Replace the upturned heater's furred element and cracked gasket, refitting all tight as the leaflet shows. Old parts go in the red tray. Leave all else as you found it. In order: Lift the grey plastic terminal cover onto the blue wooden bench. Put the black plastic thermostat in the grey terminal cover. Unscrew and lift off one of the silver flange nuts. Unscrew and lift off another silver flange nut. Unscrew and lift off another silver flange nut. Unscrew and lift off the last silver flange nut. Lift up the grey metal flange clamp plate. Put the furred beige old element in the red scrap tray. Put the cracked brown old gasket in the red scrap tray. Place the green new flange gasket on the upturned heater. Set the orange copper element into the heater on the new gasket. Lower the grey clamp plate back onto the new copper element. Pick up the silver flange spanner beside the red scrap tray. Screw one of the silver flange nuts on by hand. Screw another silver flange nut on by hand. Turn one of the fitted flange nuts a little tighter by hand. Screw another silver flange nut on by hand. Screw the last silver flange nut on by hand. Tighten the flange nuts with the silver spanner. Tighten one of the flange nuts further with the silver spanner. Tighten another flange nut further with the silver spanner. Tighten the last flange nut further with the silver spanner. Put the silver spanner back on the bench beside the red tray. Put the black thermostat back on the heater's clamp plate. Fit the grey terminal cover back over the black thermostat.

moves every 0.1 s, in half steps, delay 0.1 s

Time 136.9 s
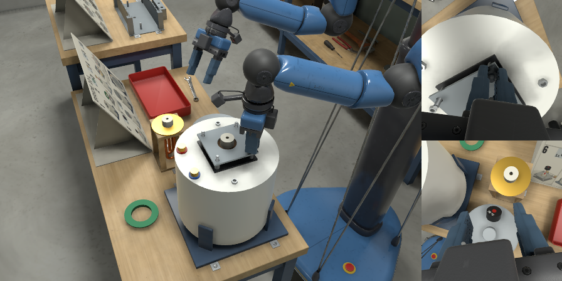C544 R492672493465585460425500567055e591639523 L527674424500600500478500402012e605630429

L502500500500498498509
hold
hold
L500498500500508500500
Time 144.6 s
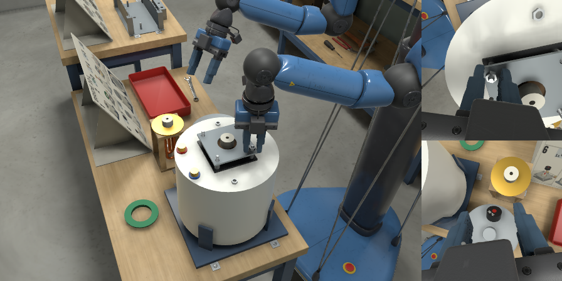C544 R492672493465585460425500567055e591639523 L527674424500600500401500512021e605630429

L500500500500614500500
L500500500500612500500
L502500500500612500500
L502498500500614498500
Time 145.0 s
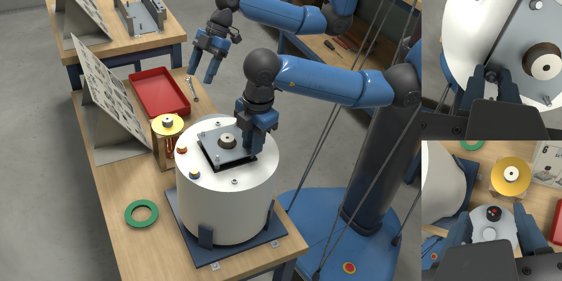C544 R492672493465585460425500567055e591639523 L527674424500600500445500584021e605630429

L500498500500612500500
L500500500500612500500
L500500500500612500500
L500500500500614500500
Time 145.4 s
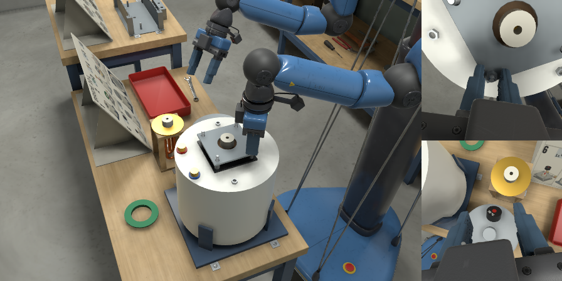C544 R492672493465585460425500567055e591639523 L527674424500600500529500596021e605630429

L500500500500612500500
L500500500500612500500
L500498500500614500500
L500498500500612500500
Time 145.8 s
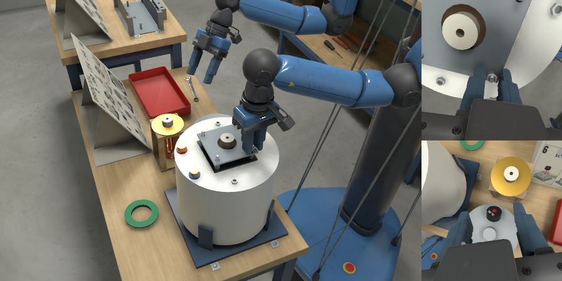C544 R492672493465585460425500567055e591639523 L527674424500600500592500539021e605629429

L500500500500612500500
L502500500500612500500
L502500500500606500479
L500500500500566500500
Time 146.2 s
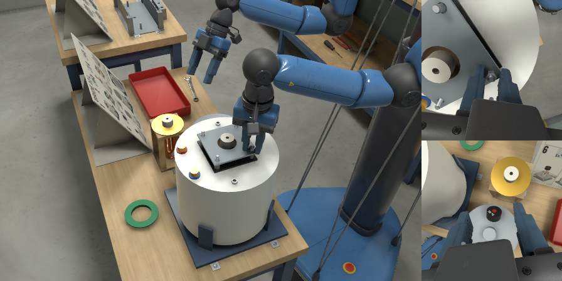C544 R492672493465585460425500567055e591639523 L527674424500600500590500456021e605629429

L500500502500524500500
hold
L500498500
hold
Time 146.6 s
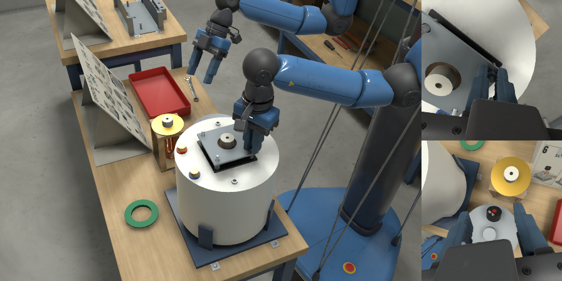C544 R492672493465585460425500567055e591639523 L527674424500600500579499439012e605629429

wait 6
L500496498
hold
hold
L500496500500452502500
L500496500500402500500
L500496498500388500500
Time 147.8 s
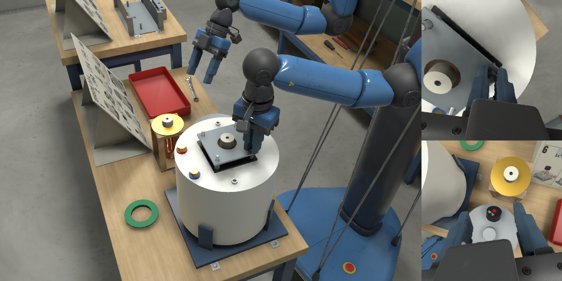C544 R492672493465585460425500567055e591639523 L527674424500600500588500452012e605630429

L500496498500388500500
L500496498500386500500
L500496498498386500500
L500496498498388500500
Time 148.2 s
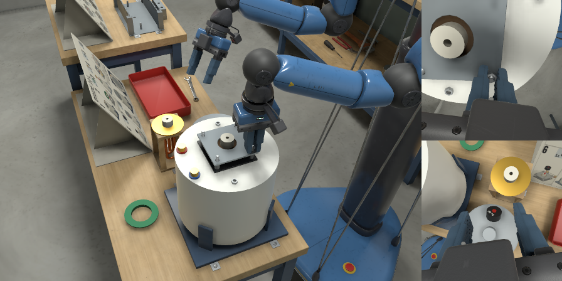C544 R492672493465585460425500567055e591639523 L527674424500600501593500536012e605629429

L500496498498388500500
L502496498500388500500
L502496500500386500500
L502496500498386500500
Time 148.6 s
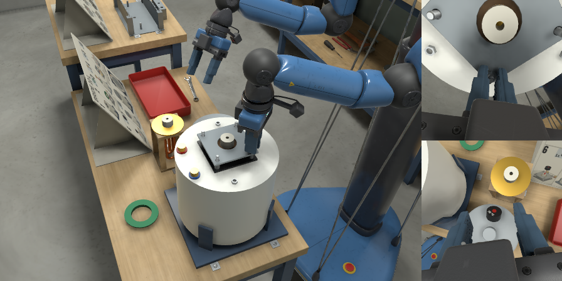C544 R492672493465585460425500567055e591639523 L527674424500600500533500594012e605630429

L502496500500388500500
L502496500500388500500
L502496500500386498500
L502496500500386498500
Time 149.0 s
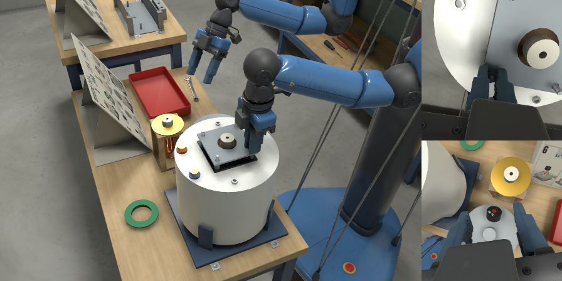C544 R492672493465585460425500567055e591639523 L527674424500600500449500586012e606630429

L500496500500388500500
L500496500500388500500
L500496500500386500500
L500496500500386500500
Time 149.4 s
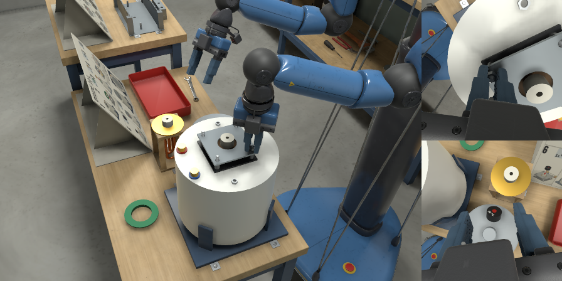C544 R492672493465585460425500567055e591639523 L527674424500600500401500516012e605629429

L500496500500388500500
L500496500500388500500
L500496500498388500500
L500496500500388500500
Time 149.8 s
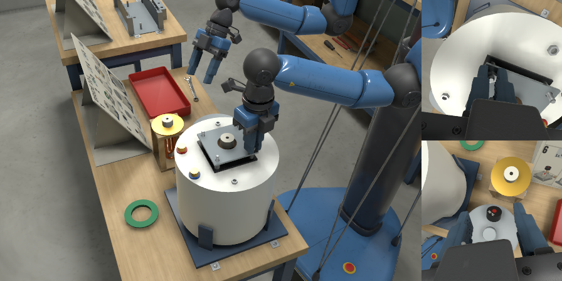C544 R492672493465585460425500567055e591639523 L527674424500600500425500434012e605630429

L500496500500394500500
L500496500500434500500
L500496500500478500510
L500496500500498500509
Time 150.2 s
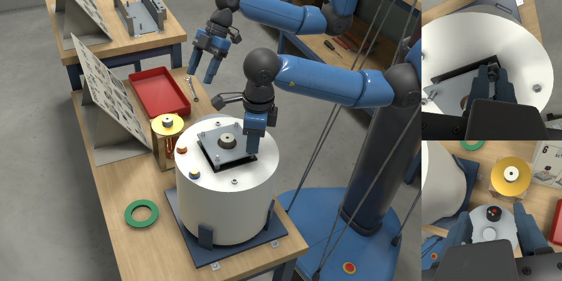C544 R492672493465585460425500567055e591639523 L527674424500600500486500401012e605630429

hold
hold
hold
hold
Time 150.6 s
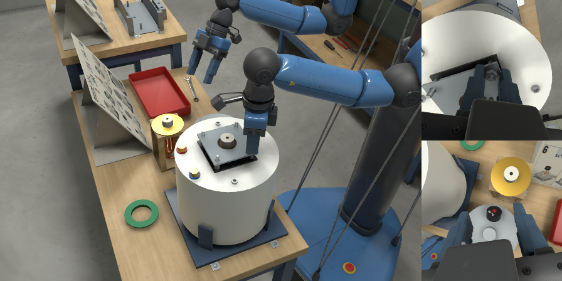C544 R492672493465585460425500567055e591639523 L526673424500600500487500401021e605629429

L502502500500508498500
L502502500500548500500
L500500500500590500500
L500498500500610500500
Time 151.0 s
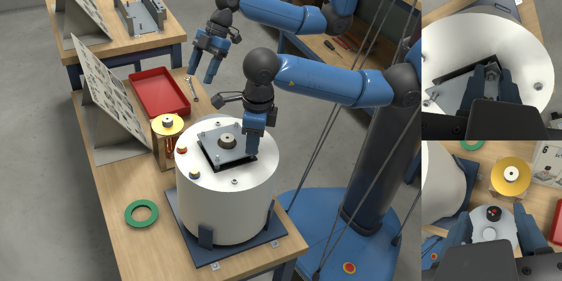C544 R492672493465585460425500567055e591639523 L527674424500600500471500404021e605629429

L500498500500614500500
L502500500500612500500
L502500500500612500500
L500500500500614500500
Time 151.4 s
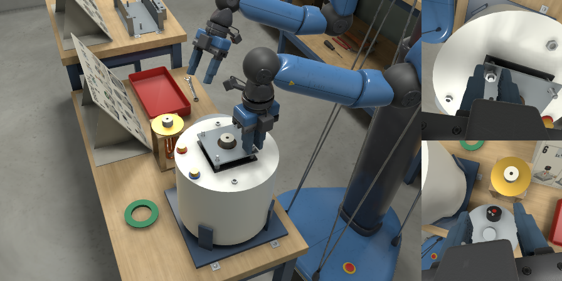C544 R492672493465585460425500567055e591639523 L527673424500600500409500459021e605629429

L500500500500614500500
L500500500500612500500
L500498500500612500500
L500498500500612500500
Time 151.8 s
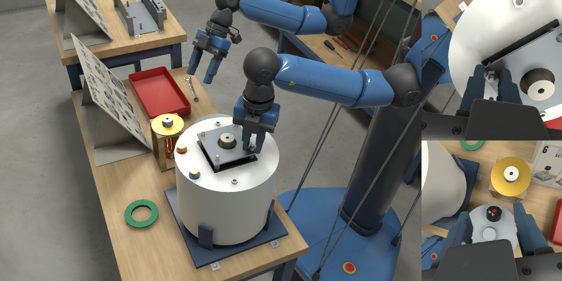C544 R492672493465585460425500567055e591639523 L527674424500600500410500543021e605630429

L500500500500612500500
L500500500500614500500
L502500500500614498500
L502500500500612498500
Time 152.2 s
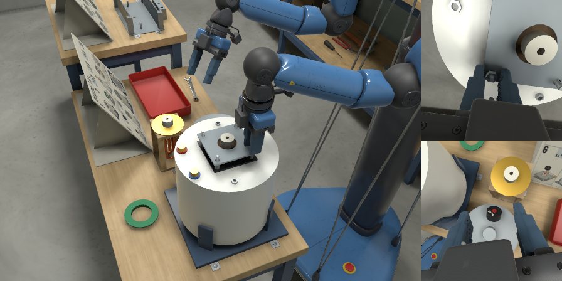C544 R492672493465585460425500567055e591639523 L527673424500600500475500597021e605630429

L500498500500612500500
L500498500500612500500
L500500500500614500500
L500500500502614500500
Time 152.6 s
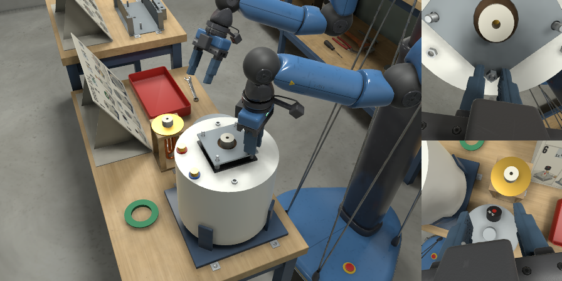C544 R492672493465585460425500567055e591639523 L527673424500600500558500582021e605629429

L500500500502612500500
L500498500500612500500
L500498500500612500500
L500500500500612502500
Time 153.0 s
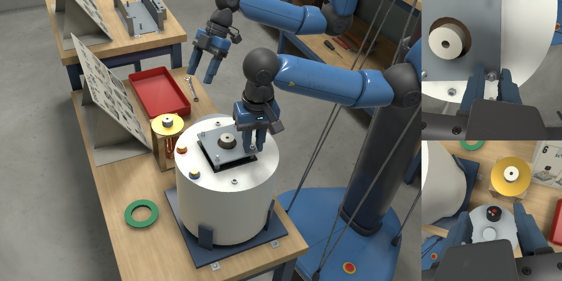C544 R492672493465585460425500567055e591639523 L527673424501600500600499508021e605629429

L500500500500606502479
L502500500500566500500
L500498502500522500500
L500500500500504500500
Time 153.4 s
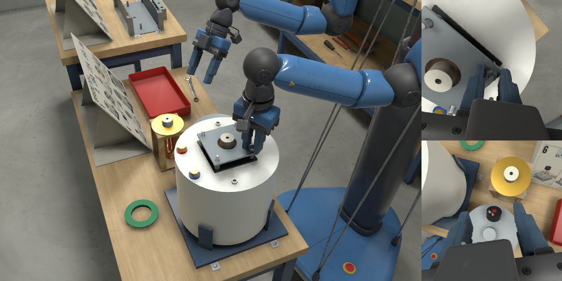C544 R492672493465585460425500567055e591639523 L527673424500600500581500441021e605629429

hold
hold
hold
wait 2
L502500500500452500500
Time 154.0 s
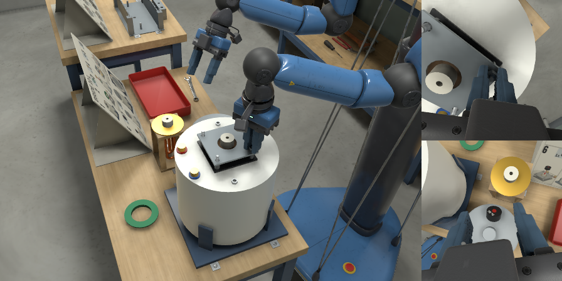C544 R492672493465585460425500567055e591639523 L527673424500600500579500439012e605629429

L502498500500406500500
L500498500500392500500
L500498500500390500500
L500498500500390500500
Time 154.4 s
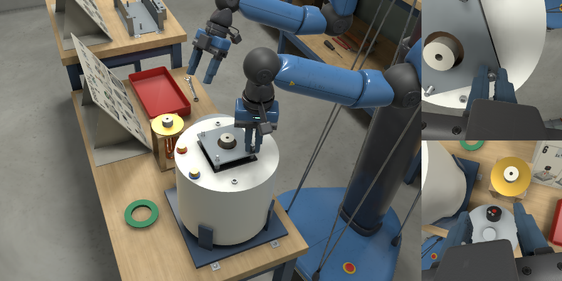C544 R492672493465585460425500567055e591639523 L527673424500600500600500502012e605630429

L500498500500390500500
L500498500500390500500
L500500500500390500500
L500500500500392500500
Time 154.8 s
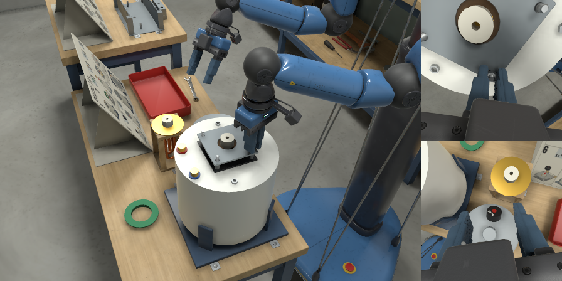C544 R492672493465585460425500567055e591639523 L527673424500600500564500577012e605630429

L500500500500390500500
L500500500500390500500
L500500500500390500500
L500498500500390500500
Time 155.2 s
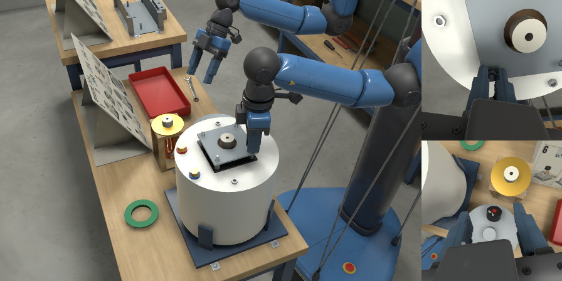C544 R492672493465585460425500567055e591639523 L527673424500600500485500599012e605630429

L500498498500390500500
L500498498500390500500
L500498498500392500500
L500498498500390500500
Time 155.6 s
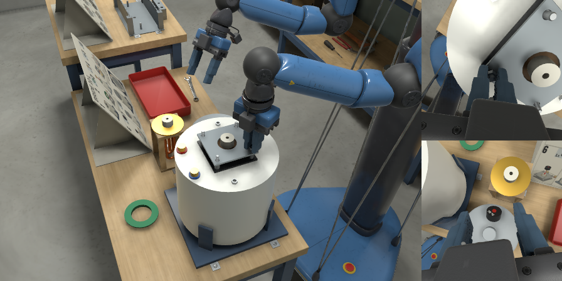C544 R492672493465585460425500567055e591639523 L527673424500600500416500554012e605629429

L500498498500390500500
L500500498500390500500
L500500498500390500500
L500500500500390500500
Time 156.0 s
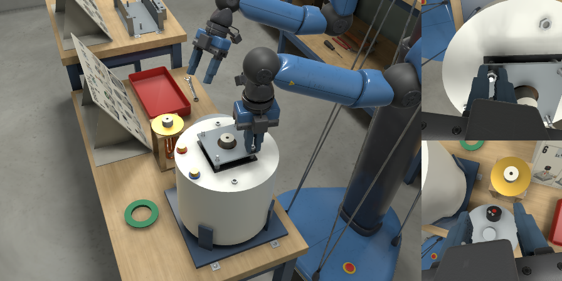C544 R492672493465585460425500567055e591639523 L527673424500600500404500472012e605629429

L500498500498398500500
L502496500498438500500
L502492500500480500500
hold
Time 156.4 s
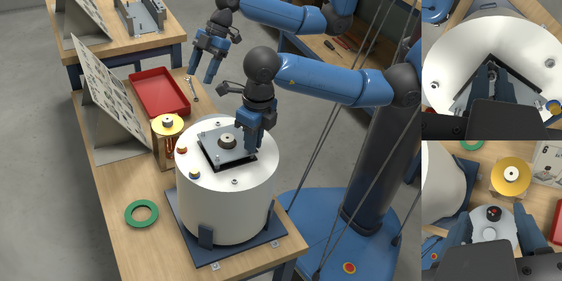C544 R492672493465585460425500567055e591639523 L527673424500600500436500423012e605629429

hold
hold
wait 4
L502490498
L504480494500506500500
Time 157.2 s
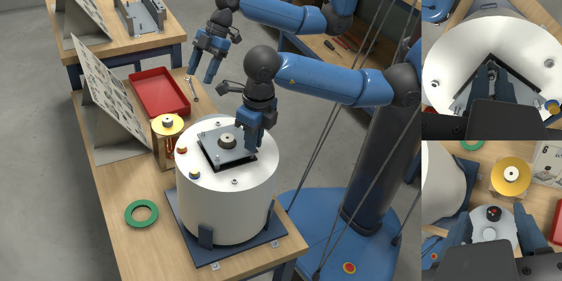C544 R492672493465585460425500567055e591639523 L527672424500600500436500423012e605629429

L506486488500538500500
L506496486500572500500
L508504484500592500500
L508506482500600500500
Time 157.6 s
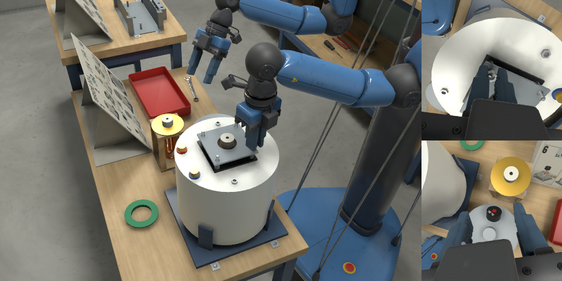C544 R492672493465585460425500567055e591639523 L528670422500600500417500444012e605629428

L508506482500602500500
L508508482500602500500
L508508482500602500500
L508510482500604500500
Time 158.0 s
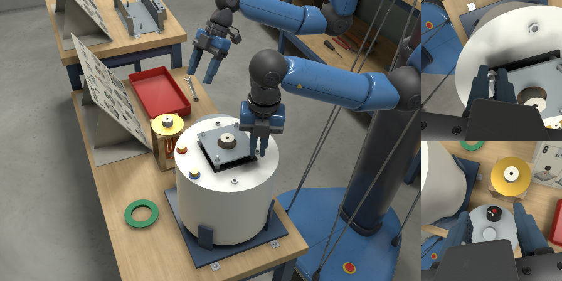C544 R492672493465585460425500567055e591639523 L529671418500600500402500519012e607630427

L506512482500604500500
L506514484500604500500
L506518486500604500500
L506520488500602500500
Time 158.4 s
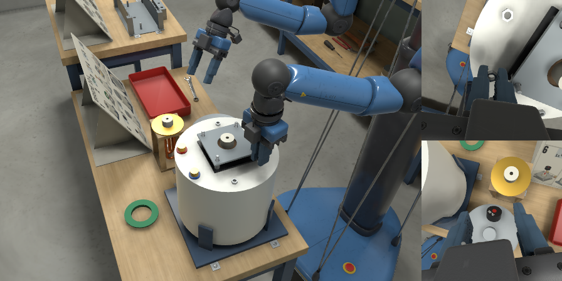C544 R492672493465585460425500567055e591639523 L531674414500600500446500584012e608631425

L504518490498594500500
L504520494498578500500
L504524496500546500500
L502524498
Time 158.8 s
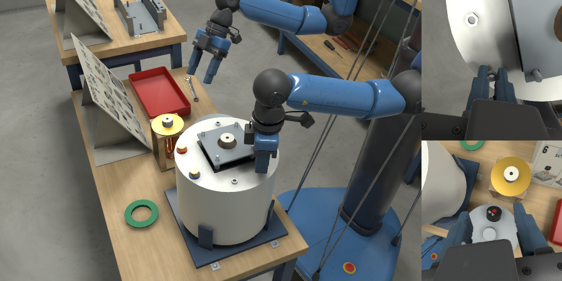C544 R492672493465585460425500567055e591639523 L532679411500600500513500599012e609631425

L500514498
hold
hold
L500500500500500500510
hold
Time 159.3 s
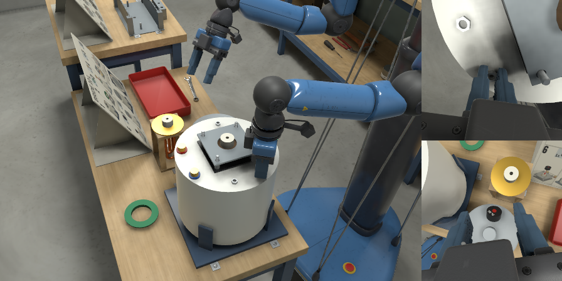C544 R492672493465585460425500567055e591639523 L532682411500600500520500598012e610631425

hold
hold
hold
hold
L500496500
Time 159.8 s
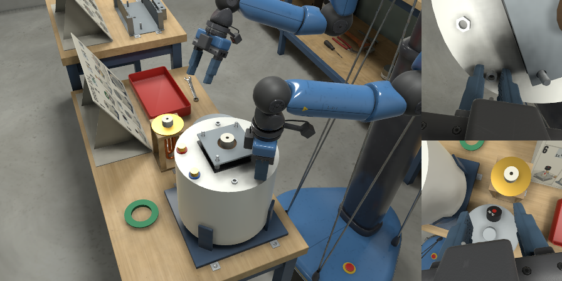C544 R492672493465585460425500567055e591639523 L532682411500600500520500598022e610631425

L502480500
L504466502500502504494
L510472508494514518500
L518486512489526534500
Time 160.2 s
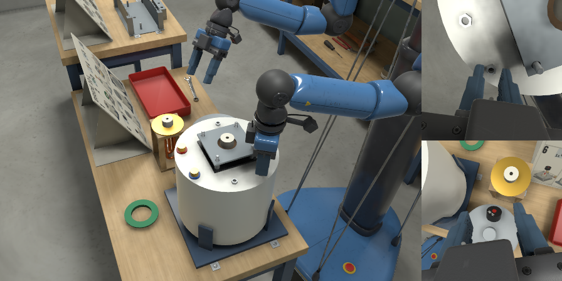C544 R492672493465585460425500567055e591639523 L532677411497600499522501598022e611632425

L524492515481538548500
L526494519471546561500
L523494524463548565500
L517494526457544563500
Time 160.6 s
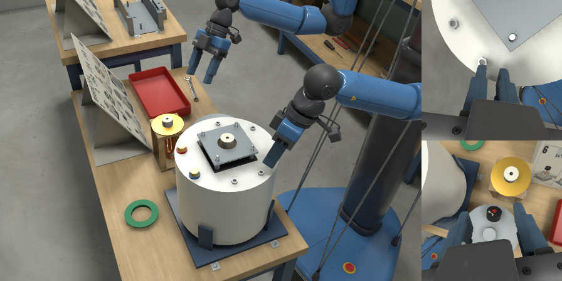C544 R492672493465585460425500566055e591639523 L537676415457590489544531584016e636638430

L507496528453538561500
L497498530449534559500
L493500528457526547500
L492502522471516531500
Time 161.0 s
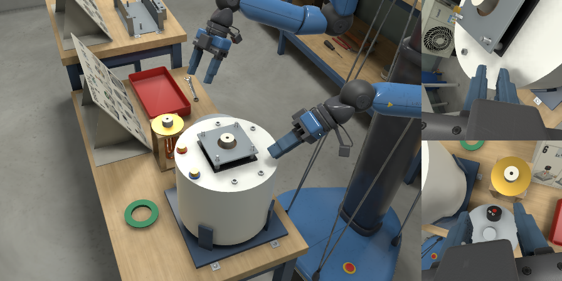C544 R492672493465585460425500567055e591639523 L538675421420556480540575552016e663637431

L492502518476510523500
L492502516476508523500
L492502516476508523500
L492502516478508520500
